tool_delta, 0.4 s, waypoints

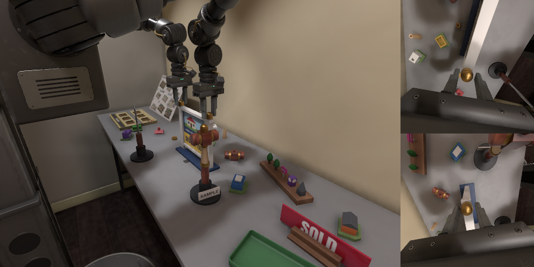R 27 242 759, 0 100 0, -80 0 -60, 35. L -97 243 955, 0 100 0, -81 0 -59, 35. Camera 489, -1 39 92, 100 3 0

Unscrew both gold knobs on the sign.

R501500500499500618500 L501499500500500618500
